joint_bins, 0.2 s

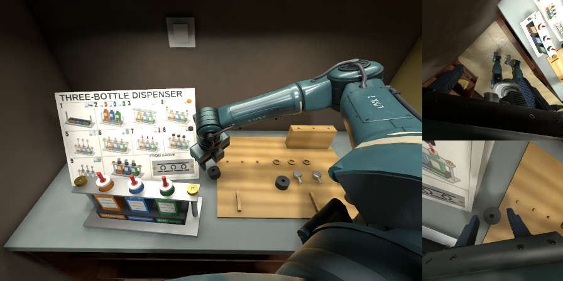R joints 87 58 -109 111 -118 74 -123, 456 -301 74, 23 -20 -95, 3 -98 21, 55. L joints -10 141 48 90 -36 110 -142, 331 253 542, 0 0 -100, 0 -100 0, 110. Torso joints 463. Base. Head -35 41. Camera 98 -49 548, 61 -43 -66, -58 -82 0

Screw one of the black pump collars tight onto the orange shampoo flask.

124 128 126 127 122 122 128 127 128 128 128 128 128 128 128 255 128 128 128 128 128 128
